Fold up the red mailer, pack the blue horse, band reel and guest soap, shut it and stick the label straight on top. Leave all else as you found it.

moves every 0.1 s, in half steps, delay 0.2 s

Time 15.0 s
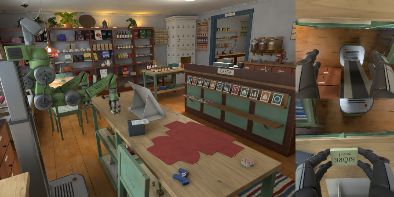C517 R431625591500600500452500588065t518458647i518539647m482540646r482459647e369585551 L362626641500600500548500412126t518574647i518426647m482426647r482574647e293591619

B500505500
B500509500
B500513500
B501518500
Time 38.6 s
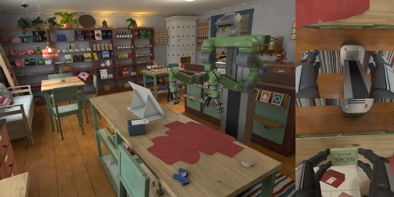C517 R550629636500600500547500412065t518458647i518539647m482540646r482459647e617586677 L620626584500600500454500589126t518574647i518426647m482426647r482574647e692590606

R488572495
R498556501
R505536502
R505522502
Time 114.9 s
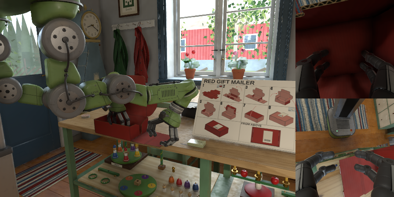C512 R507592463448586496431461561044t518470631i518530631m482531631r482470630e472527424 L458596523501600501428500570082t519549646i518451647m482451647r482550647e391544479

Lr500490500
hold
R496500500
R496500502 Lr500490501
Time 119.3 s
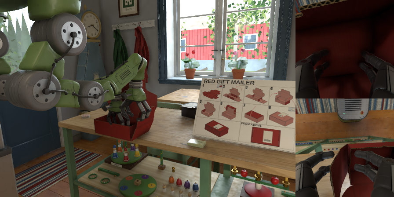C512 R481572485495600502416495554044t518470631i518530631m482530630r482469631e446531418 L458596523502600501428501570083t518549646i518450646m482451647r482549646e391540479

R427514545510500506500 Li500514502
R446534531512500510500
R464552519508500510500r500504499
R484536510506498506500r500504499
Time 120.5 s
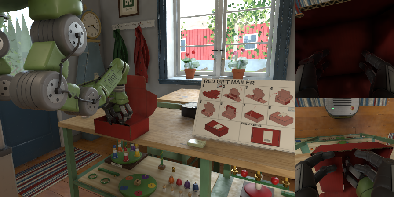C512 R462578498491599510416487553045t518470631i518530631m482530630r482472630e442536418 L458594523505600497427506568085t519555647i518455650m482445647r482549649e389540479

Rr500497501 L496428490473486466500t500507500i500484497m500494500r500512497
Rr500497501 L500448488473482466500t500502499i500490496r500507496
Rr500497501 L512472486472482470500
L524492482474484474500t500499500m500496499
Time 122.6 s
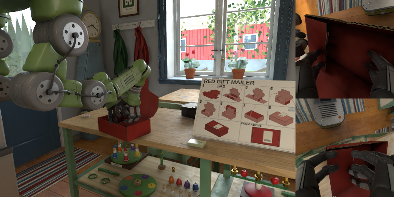C512 R475574494461590518438460567029t518477631i518522631m482522630r482478630e450530419 L466587518544585472428552546116t519566647i518433646m482434647r482565647e380543480

R544514497533506535500i500499500m500499500r500501500 L506528488512530516500i500502501
R528518500538506531500i500498499m500498499 L500536486520518526500r500503499
R516524498540506527500t500502501i500501501m500501501r500499501 L500544484526508532500i500502500
R512528498542506525500 L500548482529504534500r500504499
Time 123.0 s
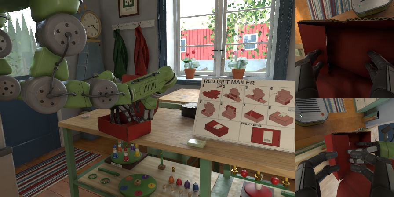C512 R485573495444573538452433557027t518477630i518520630m482521630r482480630e457530420 L467589517531591472432542560116t518565647i518433647m482435647r482565647e386540483

R508532500540504521500 L504550478530502532500t500504499m500499500r500505499
R504536502538504517500i500501500 L510548474524502528500
R492536504528502510500 L514538472512502516500
R476532504514502506500 L516524470m500498499
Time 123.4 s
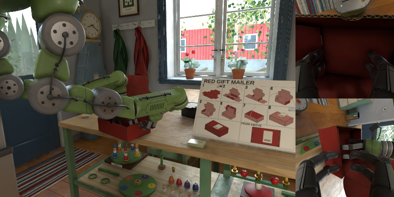C512 R488579495434545560469411532026t518479631i518521631m482521631r482479631e461540417 L469595514504600496427506568118t518570646i518436647m482435647r482570645e397538478

R476518502 L514512470494500496500t500496501i500498500r500496502
L512508470490500492500t500494501i500495499r500494502
R486506502 L510506476t500492502i500490498m500490498r500491503
R484504506 Lt500490503i500487497m500486497r500488504
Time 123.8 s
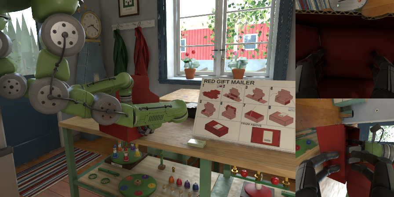C512 R486582496434539564471408527025t518480629i518521631m482521631r482480629e460542416 L472596511503600497427504568114t518573645i518444649m482443648r482575644e399537477

Rt500498503r500498503 Lt500490503i500485497m500485497r500488504
Lt500490503i500485496m500485496r500487504
Rr500498504 Lt500490502i500485495m500486495r500487503
Rt501498503 Li500486495m500487495r500487503
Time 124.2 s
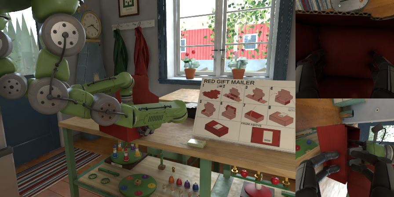C512 R486583496434540564471408527026t518480629i518521631m482521631r482480629e459543416 L474595510503600496427505568114t518568646i518438648m482437648r482571645e400536476

Rr500497504 Lt500492502r500487503
R494504514500494500500t501498503 L504512500494494494500i500489496
R506504532500488500500t500498503 L520512522494484494500
R517504548500482502500r500498504 L531514542494474494500
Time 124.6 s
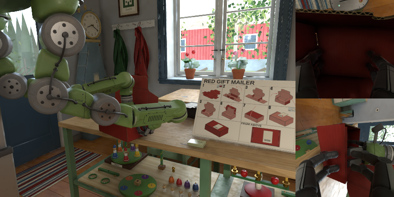C512 R486583496434540563471408527026t519479630i518521631m482521631r482479630e459543416 L473595510503600497427505568114t518564647i518434647m482433647r482566646e400536476

R521506556498480502500 L537514555494470494500t500496501m500492497r500491502
R521504556498480502500 L531514546494476496500t500497501m500494497
R517504552498480502500 L514514522494488496500i500490495m500495498r500493502
R509506542498482500500 L500518502496496498500t499499501m500496498r500494502
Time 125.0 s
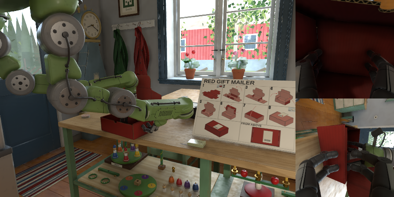C512 R492582505426539555468408523027t519479631i518521631m482521631r482478630e472539425 L479595520504600497416504554113t519563647i518434647m482430646r482564647e406531482

R496512522e543494551 L494522490498500500500i500489495r500495502e516490518
R486520508t499500500 L492526486500502500500t499501500m500497499r500496502
R482526502 L492530486500502502500m500497499r500497502
R482524502 L492530488498502502500t500501499i500488496m500497499r500498501
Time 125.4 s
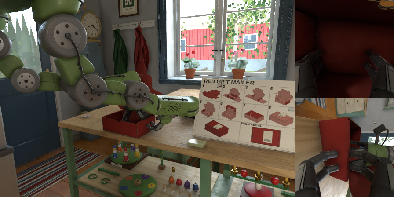C512 R496585511422540548466408520028t519477632i518521631m482521631r482479630e483535436 L481595523502600499414502551112t518563648i518435646m482431646r482562647e409528485

R482526502t500501499m500498499 Lm500497499r500499501
R482526502i500496500 Lt500502499m500498499
Rm500495499r500494506 Lt500502500i500488496m500498500r500501501
Ri500492499m500492498 Lm500498500
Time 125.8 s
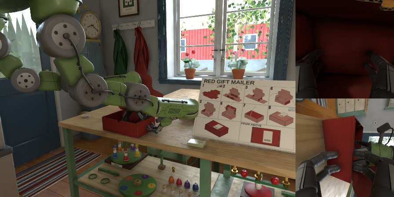C512 R496587512422539549466408519033t518478632i518527631m482527631r482482629e484536436 L481596523500600501414500551114t518564647i518435647m482432646r482562647e411527484

Rt500500499i500490499m500491498r500492506 Lt500501500i500487496m500498500r500502501
Ri500489499m500490498 Lm500499500
Ri500488499m500489498r500491506 Lr500503500
Ri500487498m500488497r500491506 Li500486495r500503500
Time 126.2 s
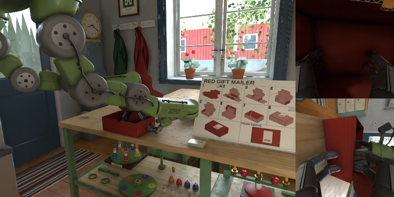C512 R496587512422539549465408519033t518479631i518528631m482527631r482482629e484537436 L481596523500600501414500551114t518566647i518436647m482432647r482563647e411527484

R480520500i500486498m500488497r500490506 Li500485495m500499499r500504499
R480520500t500497500i500488497m500490497r500487506
R484498498t500492500i500494498m500496497r500481505 L482518494m500499499r500505499
R490468492i500495498m500497497r500481505 L470502500i500484495
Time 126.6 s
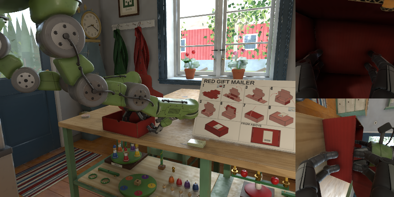C512 R496587512422540549465408519032t518478630i518526631m482525631r482478630e484537436 L481596523501600501414500551114t518566647i518436647m482433647r482563647e411527485

R502444482492498492500i500498498m500500498r500484503e502482504 L464472495496504500500i500487495m500501500r500506499
R515428466484500476500i500504500m500504500r500499499e508488508 L462434483498508500500r500505500e490486506
R517436454477500464500i500507501m500506501r500508496 L460416477500508500500i500506502r500501500
R517452452473502458500m500506501r500510496 L456430479500506500500i500511504r500498500
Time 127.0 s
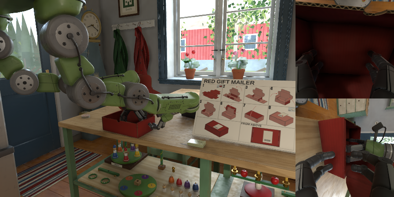C512 R498579511424545546461411523035t518471630i518522629m482523629r482460635e482535434 L477592524499600499415500553126t518566647i518422643m482433646r482568646e407528484

R519464460471502456500i500505501m500504501 L446446503i500512504
R518480468469502456500m500502501 L432464527
R514492474469502454500r500502500 L444482529
R510496478469502454500 L470494514
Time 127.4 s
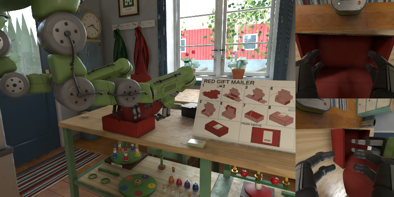C512 R504570501447577534435437542042t518470630i518529630m482529630r482470631e474531431 L466577523500600500417500556118t518566647i518432646m482433646r482566647e398527481

R506500478469502454500
R504504478469502454500 L494500494500500502500
R500510482471502454500 L496500494
R496516490471502456500
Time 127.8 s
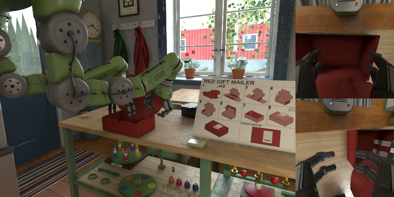C512 R508570497477596515420473554043t518470630i518529631m482529630r482471631e467531432 L463576526499600499417500556117t518566647i518433646m482433646r482566646e396526482

R494514494478502468500
R494506496490500484500
R496502496
hold
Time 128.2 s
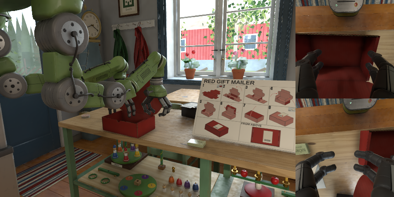C512 R509572495500600500418500557043t518470630i518529631m482529630r482471631e462534434 L463576526499600499417500556117t518566647i518433647m482433646r482566646e397526482

hold
Lt500501500m500500501
Lt500503500i500498500m500498501r500503500
Lt500506500i500495500m500495500r500506500
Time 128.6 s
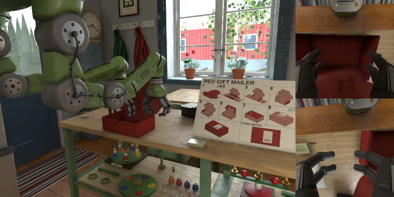C512 R509573495501600500417501556043t518470630i518529631m482529630r482471631e461535434 L463576526499600499417500556117t518566647i518433647m482433646r482566646e397526482

Lt500507500i500493500m500494500r500507500
Lm500495500
hold
hold
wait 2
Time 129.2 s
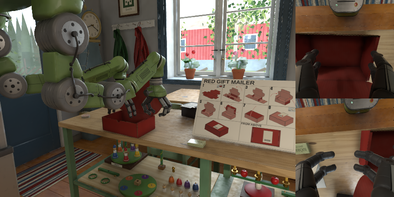C512 R509573495501600500417500556043t518470630i518529631m482529630r482471631e461535434 L463576526499600499417500556126t518574647i518426646m482426647r482574646e397526482

Rt500498503i500503503m500503503r500497503
Rt500488512i500514512m500514512r500486512
Rt500471516i500530516m500531516r500469516
Rt500461512i500538512m500539512r500461512
Rt501471505i500526505m500527505r500473505
Rt501484500i500517500m500516500r500484500
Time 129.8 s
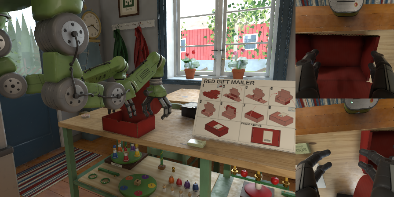C512 R509573495501600500417500556098t518443647i518557646m482558647r482442647e461535434 L463576526499600499417500556126t518574647i518426646m482426647r482574646e397526482

Rt500494499
hold
Rt500501500i500498500m500498500r500501500 L492500496t500499500i500502500m500501500r500498500
R528500474t500510500i500492500m500492500r500507500e530492518 L466490521500508500500t500493500i500507500m500507500r500493500
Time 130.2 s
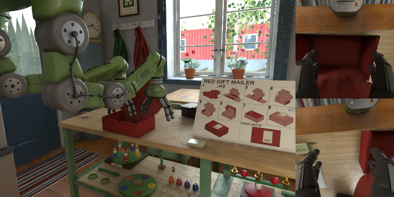C512 R509573495501600500417500556126t518427647i518574646m482573646r482426647e461535434 L463576526499600499417500556126t518574647i518426646m482426647r482574646e397526482

R575502445500498502500t500514500i500488500m500488500r500512500 L429478559502520498500t500488500i500512500m500512500r500488500
R603500428500496502500i500488500m500488500r500511500 L403480583502528498500t500489500i500512500m500511500r500488500
R609502422500494500500t500503500i500499500m500499500r500501500 L395492588500530500500t500491500i500511500m500511500r500489500
R605506426t500499501i500494501m500494501r500505501e574490505 L395498588500530500500t500494500i500511500m500511500r500488500
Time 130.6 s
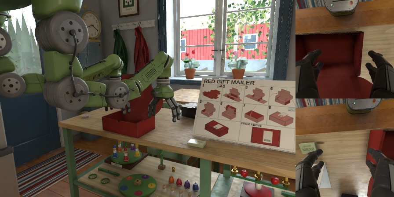C512 R519573488499600500417499555110t518438647i518564647m482564647r482436647e465534433 L454573534500600500423500564114t518565647i518435647m482435647r482565647e393526484

R595514431500496498500t500496500i500497500m500497500r500502500 L397502588500528500500t500495500i500512500m500511500r500488500
R581542441500496498500t500500499 L397502586500528502500t500495500i500511500m500511500r500490500
R569574451500496498500t500503499r500502499 L397498586502528502500t500493500i500505500m500504500r500495500
R543566467t500504500i500497500m500497500r500503500e536516511 L395500586502530500500t500492500i500503500m500504500r500497500e483504574
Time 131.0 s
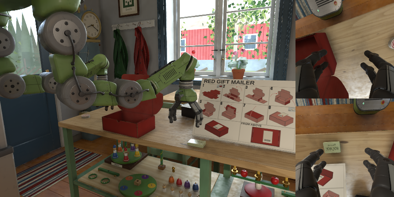C512 R542575474499600500415499552105t518438647i518558647m482558647r482440647e477533430 L432573554500600499438501579092t518557647i518449647m482448647r482551647e384528491

R514530484t500500501i500501500m500501500r500499500e522498512 L395500588500530500500t500496500i500502500m500501500r500498500e483502578
Rt500501500i500498500m500498500r500501500 L399504582500528500500t500492500i500520498m500519498r500481498
Rt500505501i500493501m500493501r500507501 L405512577502526500500t500500499i500501500m500502500r500499500
R494498498500500498500t500501500i500501500m500501500r500499500 L421542563502526500500t500496500i500504500m500505500r500496500
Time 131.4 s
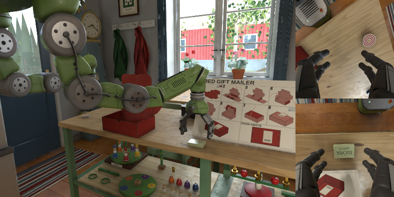C512 R550586469499600500414499551101t518440647i518557647m482557647r482441647e482536428 L411573574500600499457501590080t518549647i518454647m482453647r482546647e377529502

Rt500500499r500499500 L435576551502524502500t500500499i500491501m500492501r500509501
R496502496t500498499i500504499r500497499 L460568531502518502500t500499500m500495500
L484532510i500495500
hold
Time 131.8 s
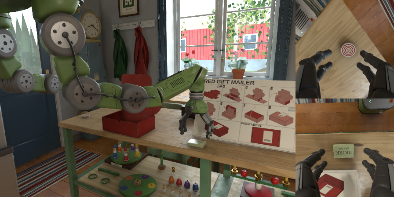C512 R550586469500600500414500551099t518442647i518557647m482557647r482442647e482537428 L395584588500600498474502597072t518546646i518458647m482457647r482543647e371532512

L500500490
Rt500504500i500499500r500501500 Lt500499500i500501500m500501500r500500499
R498514498t500508500i500495500m500496500r500505500 L498514492t500495500i500505500m500505500r500496500
R502532498e522514520 L496534492502498498500e512488522
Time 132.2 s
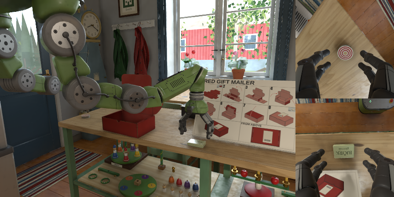C512 R550586468500600500414500551099t518442646i518558647m482558647r482442647e482537428 L395585589500600500476500597076t518546646i518454647m482454647r482546647e370534512

R500544498500498500500t500503500i500495500r500505500 L496546492t500495500i500505500m500505500r500495500
R498546498i500495500m500496500r500505500 L496546492t500495500i500505500m500505500r500495500
R496534496i500495500m500496500r500505500 L496534494t500495500i500505500m500505500r500495500
R494520496t500501500i500495500m500496500r500505500 L498518494t500495500i500505500m500505500r500495500
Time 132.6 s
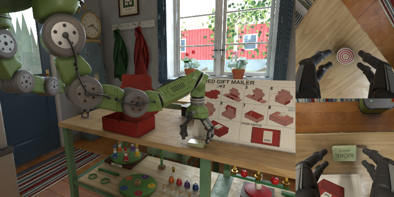C512 R551593469500600500414500550088t518449646i518553646m482554647r482447647e482540428 L395593588500600500475500597066t518541647i518459647m482459647r482542647e370535511

R494510496t500503500i500495500m500496500r500505500 L498508494t500495500i500505500m500505500r500495500
Rt500504500i500495500m500496500r500505500 L498502492500500500500t500495500i500505500m500505500r500495500
Rt500504500i500495500m500496500r500505500 Lt500495500i500505500m500505500r500495500
Rt500503500i500495500m500496500r500505500 L498502494t500495500i500505500m500505500r500495500
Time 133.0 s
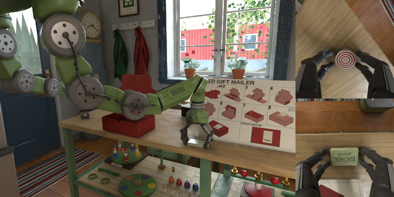C512 R551597469500600500414500550079t518451646i518546646m482550647r482453647e482542428 L395596588500600500475500597053t518534647i518464647m482465647r482535647e370537511

Rt500503500i500495500m500495500r500505500 Lt500495500i500505500m500505500r500495500
Rt500503500i500495500r500505500 Lt500495500i500505500m500506500r500495500
Rt500503500i500495500m500495500r500505500 Lt500495500i500506500m500506500r500494500
Rt500504500i500495500m500495500r500505500 Lt500495500i500506500m500506500r500494500
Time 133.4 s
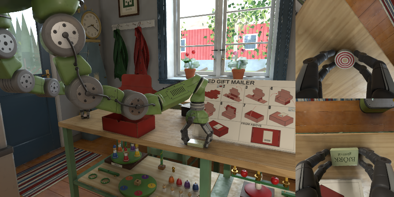C512 R551597469500600500414500550071t518455646i518541646m482546647r482457646e482542428 L395596588500600500475500597043t518528647i518469647m482470647r482530647e370537511

Rt500505500i500501500m500495500r500500501 Lt500501500i500506500m500501500r500499500
Rt500505500m500495500 L496502494t500498499i500503499m500504499r500497499
R496500498t500501500i500498500m500498500r500502500 Lt500494499i500508498m500509498r500492498
R496474498t500504500i500490499m500493499r500508499 L498478492t500490497i500512496m500514496r500486496
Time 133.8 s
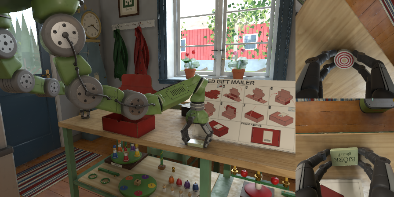C512 R551596469500600500414500550068t518457646i518541647m482542647r482458647e482542428 L395596588500600500476500597038t518527647i518472647m482470647r482529647e370537511

R496438498t500508499i500484498m500487498r500513498 L498442490500502500500t500489497i500513496m500516496r500484496e514478524
R496414496t500510499i500484498m500485498r500515498 L510410476500510500500e518476518
R492412496e522464520 L523398452500520500500t500491498r500485496e524468504
R470424510500488500500 L539416431500528500500
